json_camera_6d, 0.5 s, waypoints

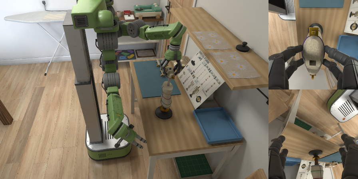R -5 272 1087, 29 36 88, -75 -49 45, 126, tips 18 -74 147, 18 74 147, -18 74 147, -18 -74 147. L 216 -107 1131, -4 79 61, 99 -5 13, 44, tips 19 30 146, 18 -30 146, -18 -29 146, -18 30 146. Base. Camera 1049, 1 -75 -67
{"right": {"position": [-0.005, 0.272, 1.087], "rotation": [-0.594, 0.794, -0.128, -0.749, -0.488, 0.448], "gripper": 0.126, "thumb": [0.018, -0.074, 0.147], "index": [0.018, 0.074, 0.147], "middle": [-0.018, 0.074, 0.147], "ring": [-0.018, -0.074, 0.147]}, "left": {"position": [0.216, -0.107, 1.131], "rotation": [-0.139, -0.608, 0.782, 0.989, -0.054, 0.135], "gripper": 0.044, "thumb": [0.019, 0.030, 0.146], "index": [0.018, -0.030, 0.146], "middle": [-0.018, -0.029, 0.146], "ring": [-0.018, 0.030, 0.146]}, "base": [0.000, 0.000, 0.000]}

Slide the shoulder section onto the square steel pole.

{"right": {"position": [-0.005, 0.273, 1.087], "rotation": [-0.594, 0.795, -0.127, -0.749, -0.488, 0.449], "gripper": 0.126, "thumb": [0.018, -0.074, 0.147], "index": [0.018, 0.074, 0.147], "middle": [-0.018, 0.074, 0.147], "ring": [-0.018, -0.074, 0.147]}, "left": {"position": [0.220, -0.094, 1.143], "rotation": [-0.140, -0.607, 0.782, 0.989, -0.047, 0.141], "gripper": 0.029, "thumb": [0.019, 0.021, 0.144], "index": [0.018, -0.017, 0.143], "middle": [-0.018, -0.017, 0.143], "ring": [-0.018, 0.017, 0.143]}, "base": [0.000, 0.000, 0.000]}
